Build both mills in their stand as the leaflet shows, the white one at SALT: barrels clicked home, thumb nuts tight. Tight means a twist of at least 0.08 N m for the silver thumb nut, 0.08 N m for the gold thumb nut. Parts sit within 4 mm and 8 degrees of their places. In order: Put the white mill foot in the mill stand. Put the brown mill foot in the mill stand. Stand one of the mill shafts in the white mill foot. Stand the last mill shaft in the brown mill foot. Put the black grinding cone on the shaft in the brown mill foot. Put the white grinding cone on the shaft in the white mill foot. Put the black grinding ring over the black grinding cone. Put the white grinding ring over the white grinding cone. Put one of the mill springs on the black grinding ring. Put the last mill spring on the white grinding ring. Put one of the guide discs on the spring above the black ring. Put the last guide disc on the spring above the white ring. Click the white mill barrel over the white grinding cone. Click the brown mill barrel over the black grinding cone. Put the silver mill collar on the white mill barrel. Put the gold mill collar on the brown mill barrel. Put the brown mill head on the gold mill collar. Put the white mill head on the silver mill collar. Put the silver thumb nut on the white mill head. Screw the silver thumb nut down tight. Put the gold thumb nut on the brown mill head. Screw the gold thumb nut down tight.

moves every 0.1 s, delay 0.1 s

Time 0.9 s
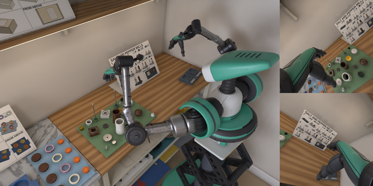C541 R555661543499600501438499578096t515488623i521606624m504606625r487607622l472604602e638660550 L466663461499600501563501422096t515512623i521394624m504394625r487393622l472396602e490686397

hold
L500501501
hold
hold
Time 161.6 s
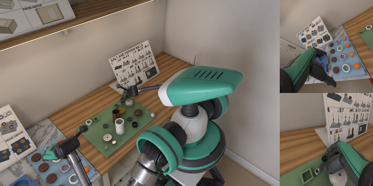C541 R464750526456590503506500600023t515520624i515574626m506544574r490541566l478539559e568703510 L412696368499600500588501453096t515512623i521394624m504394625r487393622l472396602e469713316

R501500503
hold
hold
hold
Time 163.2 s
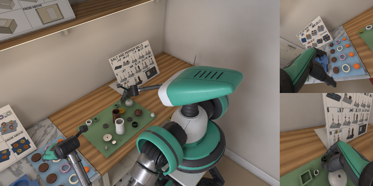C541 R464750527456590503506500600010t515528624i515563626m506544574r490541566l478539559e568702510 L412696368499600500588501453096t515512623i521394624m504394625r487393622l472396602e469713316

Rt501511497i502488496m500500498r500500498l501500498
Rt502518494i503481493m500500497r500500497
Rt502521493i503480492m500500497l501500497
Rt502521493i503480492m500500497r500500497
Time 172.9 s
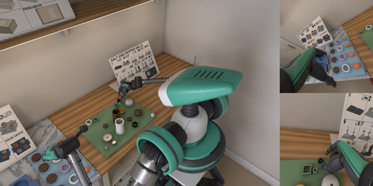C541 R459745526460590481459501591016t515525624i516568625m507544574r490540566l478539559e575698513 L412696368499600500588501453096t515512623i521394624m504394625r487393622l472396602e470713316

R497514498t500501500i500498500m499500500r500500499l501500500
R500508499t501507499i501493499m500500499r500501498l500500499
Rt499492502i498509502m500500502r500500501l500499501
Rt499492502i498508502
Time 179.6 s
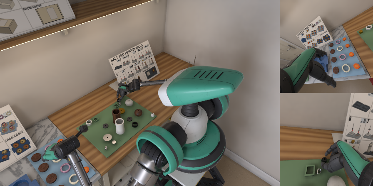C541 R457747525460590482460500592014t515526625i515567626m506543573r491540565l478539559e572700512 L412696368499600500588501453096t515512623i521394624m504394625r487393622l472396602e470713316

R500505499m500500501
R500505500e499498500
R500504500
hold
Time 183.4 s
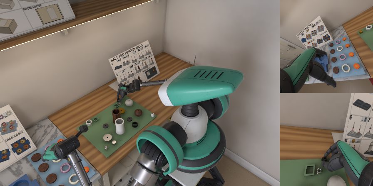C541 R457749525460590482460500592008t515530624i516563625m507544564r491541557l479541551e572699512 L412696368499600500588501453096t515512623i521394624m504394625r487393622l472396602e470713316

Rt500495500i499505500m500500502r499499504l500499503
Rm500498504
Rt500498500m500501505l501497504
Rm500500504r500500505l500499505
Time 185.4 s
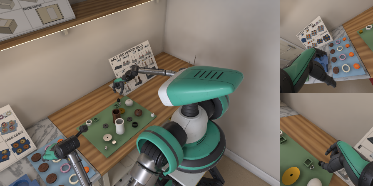C541 R456734525487596476412500547016t515525624i515569626m506544574r490540566l479539560e569691513 L412696368499600500588501453096t515512623i521394624m504394625r487393622l472396602e470713316

R499503499505481498500
R499503499505481499500
R499503499505482499500
R500504499505482499500e490498497
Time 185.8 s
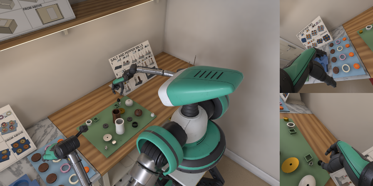C541 R456735525496598481402500521016t515525624i515569626m506544574r490540566l479539560e565691512 L412696368499600500588501453096t515512623i521394624m504394625r487393622l472396602e470713316

R500503499505482499500
R500502499505482500500
R499503499505482500500
R499504499505481501500
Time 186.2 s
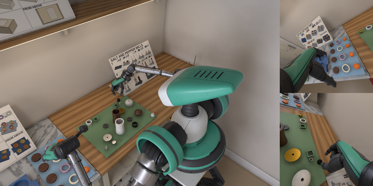C541 R456737524501599488400500495016t515525624i515569626m506544574r490540566l479539560e561691511 L412696368499600500588501453096t515512623i521394624m504394625r487393622l472396602e470713316

R499503499505481501500
R500504499505482501500
R500504499504482501500
R501504499504482502500
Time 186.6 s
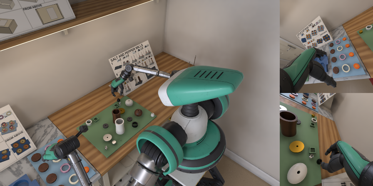C541 R456739524502600495405500469016t515525624i515569626m506544574r490540566l479539560e556692508 L412696368499600500588501453096t515512623i521394624m504394625r487393622l472396602e470713316

R500508499504485502500
R500516499503491501500
R501516500501496500500
R501509500
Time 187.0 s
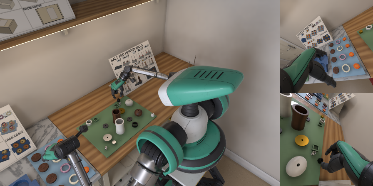C541 R456743524500600500412500452016t515525624i515569626m506544574r490540566l479539560e552693506 L412696368499600500588501453096t515512623i521394624m504394625r487393622l472396602e470713316

hold
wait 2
Rt500499500i500501500
Rt500491502i499511502
Rt500478502i499524501
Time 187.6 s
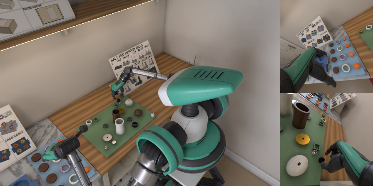C541 R456745524500600500412500452017t515525624i515570626m506544574r490540566l479539560e551694505 L412696368499600500588501453096t515512623i521394624m504394625r487393622l472396602e470713316

Rt500470500i500530499
Rt501472497i501524496
Ri501513497
hold
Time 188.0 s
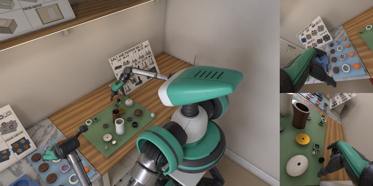C541 R456745524500600500412500452065t515492624i515602625m506544575r490540566l479539560e551694505 L412696368499600500588501453096t515512623i521394624m504394625r487393622l472396602e470713316

hold
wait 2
Rt500505501i500490501
Rt500511501i500484500
Rt500514501i500485496
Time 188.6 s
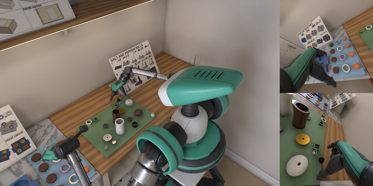C541 R456745524500600500412500452069t515489623i515602625m506544575r490540566l479539560e551694505 L412696368499600500588501453096t515512623i521394624m504394625r487393622l472396602e470713316

Rt500512497i500487488
Rt500511491i501488484
Rt500513483i501490488
Ri501491495
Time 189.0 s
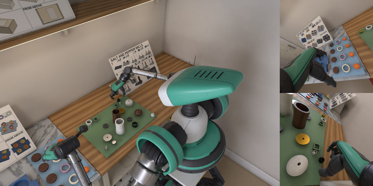C541 R456745524500600500412500452040t516507621i516580613m506544575r490540566l479539560e551694505 L412696368499600500588501453096t515512623i521394624m504394625r487393622l472396602e470713316

Rt500511491i500497499
Rt500503497i500497500
Rt500503499
Rt500500499i500498499
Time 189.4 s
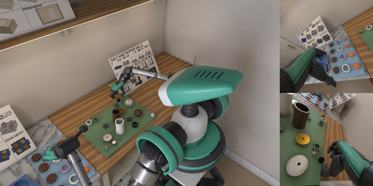C541 R456745524500600500412500452024t516519607i516573608m506544575r490540566l479539560e551694505 L412696368499600500588501453096t515512623i521394624m504394625r487393622l472396602e470713316

Rt501505499i501494498m500500498r500500498l500500499
Rt501503500i500499500m501500500r499500500l499500500
Rt500503499i500497499m500500499r500500499l500500499
Rt500500501i500503501m500500501r500500501l500500501
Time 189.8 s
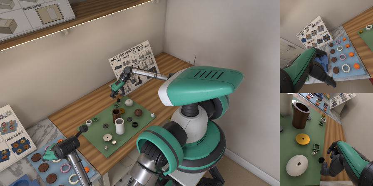C541 R456745524500600500412500452019t517523606i517569607m506544574r490540565l478539559e551694505 L412696368499600500588501453096t515512623i521394624m504394625r487393622l472396602e470713316

hold
Rt500499501
hold
R500503500
R499510501
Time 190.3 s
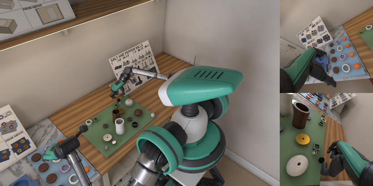C541 R456745524500600500412500452020t517522607i517572608m506544574r490540566l478539560e551694505 L412696368499600500588501453096t515512623i521394624m504394625r487393622l472396602e470713316

R499516501
R500518502
R500514501
R500507501
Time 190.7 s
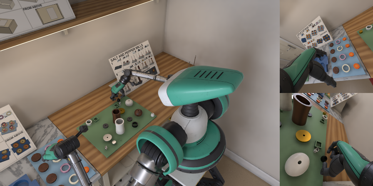C541 R456751525500600500412500452020t516522607i517572608m506544574r490540566l478539560e550696504 L412696368499600500588501453096t515512623i521394624m504394625r487393622l472396602e470713316

hold
hold
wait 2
R500502500
R500505500
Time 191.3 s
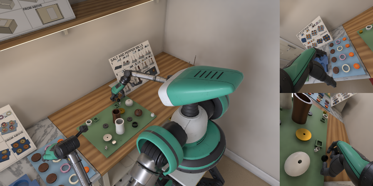C541 R455752525500600500412500452020t516522607i517572608m506544574r490540566l478539560e549697503 L412696368499600500588501453096t515512623i521394624m504394625r487393622l472396602e470713316

R500506499
R500506499
R501505500
R501504500
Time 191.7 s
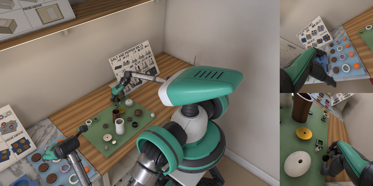C541 R455754525500600500412500452020t516522607i517572608m506544574r490540566l478539560e549697502 L412696368499600500588501453096t515512623i521394624m504394625r487393622l472396602e470713316

hold
R500503500500499500500i499500500
hold
hold
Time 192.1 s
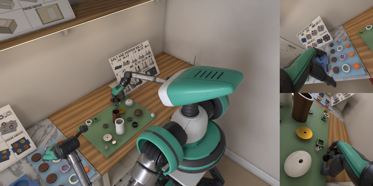C541 R455755525500600500413500451020t516522607i517571607m506544574r490540566l478539560e549698502 L412696368499600500588501453096t515512623i521394624m504394625r487393622l472396602e470713316

hold
Rt501505500i500496501
hold
Ri501496501
Ri500496501
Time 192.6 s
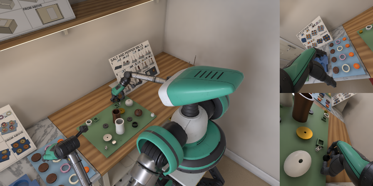C541 R455755525500600500413500451016t517525606i517569607m506544574r490540566l478539560e548698502 L412696368499600500588501453096t515512623i521394624m504394625r487393622l472396602e470713316

Rt500502500i500496501
Rt500502500i500496501
Rt500503500i500495501
Rt500498500i500498500
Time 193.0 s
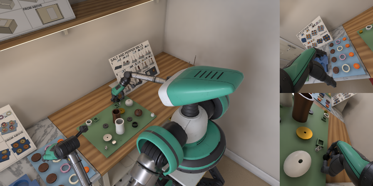C541 R455755525499600500413500451011t517528607i518564607m506544574r490540566l478539560e548698502 L412696368499600500588501453096t515512623i521394624m504394625r487393622l472396602e470713316

Rt500501499i500498499m500500499r500500499l500500499
Rt501505498i501496498m500500497r500500497l501500497
R502502501t501508497i501494497
Ri501494498m500500497r500500497l501501497
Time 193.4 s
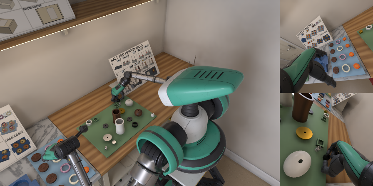C541 R455755525500600500413500451010t517528606i518563607m506544573r490540565l478539559e548698502 L412696368499600500588501453096t515512623i521394624m504394625r487393622l472396602e470713316

Rt500507497i501492497m500500497r500500497l501501497
Rm500500497
R501501500m500500497r500500497l500500498
R501500500
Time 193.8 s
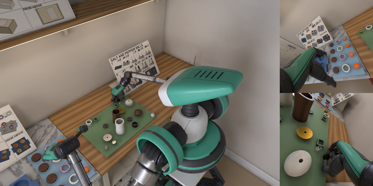C541 R455755525500600500413500451009t518529606i518563607m506544569r490540561l479540555e548698502 L412696368499600500588501453096t515512623i521394624m504394625r487393622l472396602e470713316

R500498500m500500497r500501497l500500498
R500496500
R500496500m500500497r500501498l500501498
hold
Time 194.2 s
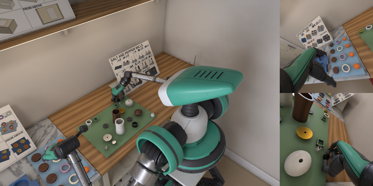C541 R455754525500600500413500451009t518530606i518563607m506544566r490541558l479540553e549698502 L412696368499600500588501453096t515512623i521394624m504394625r487393622l472396602e470713316

hold
R500499500m500501499r499501499l500501499
hold
hold
Rr500502499
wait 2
R500496500
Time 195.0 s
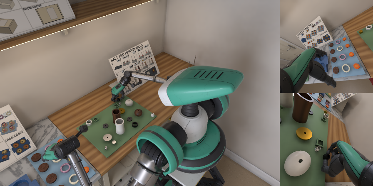C541 R455754525500600500413500451009t518530606i518563607m506545563r490543556l478542551e549697503 L412696368499600500588501453096t515512623i521394624m504394625r487393622l472396602e470713316

R500492500e503495504
R500489500e504494505
R501490500e503495504
hold
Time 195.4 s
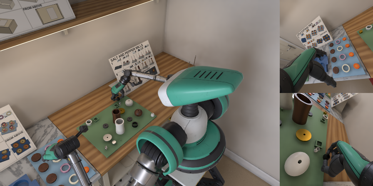C541 R455751525500600500413500451009t518530606i518563607m506545563r490543556l478542551e550696504 L412696368499600500588501453096t515512623i521394624m504394625r487393622l472396602e469713316

R500497500
hold
hold
hold
R501487500500501500500
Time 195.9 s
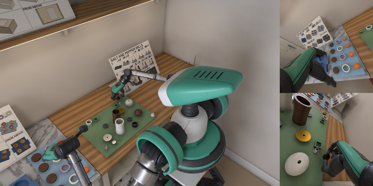C541 R455750525500600500413500451009t518530606i518563607m506545563r490543556l478542551e550695504 L412696368499600500588501453096t515512623i521394624m504394625r487393622l472396602e470713316

R503473502500502500500
R508459507500505500500
R516454513500508500500
R525458520500513500500
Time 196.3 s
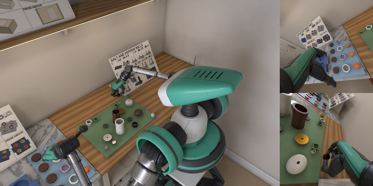C541 R457740526500600500411500454009t518530606i518563607m506545563r490543556l478542551e553692507 L412696368499600500588501453096t515512623i521394624m504394625r487393622l472396602e469713316

R533468525500517500500
R536477528499519500500e543490515
R536482528499519500500e540489512
R536485528500519500500
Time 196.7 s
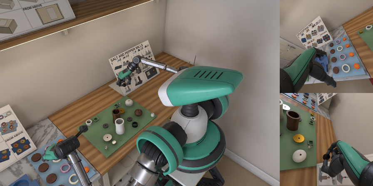C541 R469726536500600500403500475009t518530606i518563608m506545563r490543556l478542551e569687514 L412696368499600500588501453096t515512623i521394624m504394625r487393622l472396602e470713316

R536486528500519500500
R536486529500520500500
R537486529500520500500
R537486528500519500500
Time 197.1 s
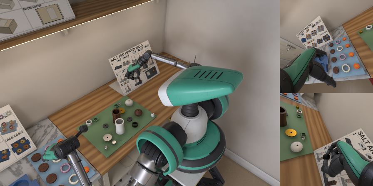C541 R484720548499600500400499504009t518530606i518564608m506545563r490543556l478542551e585684517 L412696368499600500588501453096t515512623i521394624m504394625r487393622l472396602e469713316

R536485528500519500500
R536486528500519500500
R537486528500519499500
R537488526500519499500e524489496
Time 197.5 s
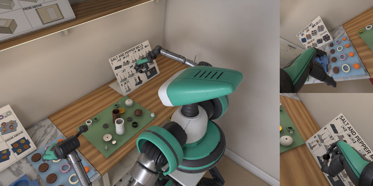C541 R500714560498600500405498531009t518530606i518564608m506545563r490543556l478542551e597682517 L412696368499600500588501453096t515512623i521394624m504394625r487393622l472396602e469713316

R537489525500520500500e522491496
R538490525501520500500e521495495
R539491524500519500500e519496495
R539492524500519499500e517495495
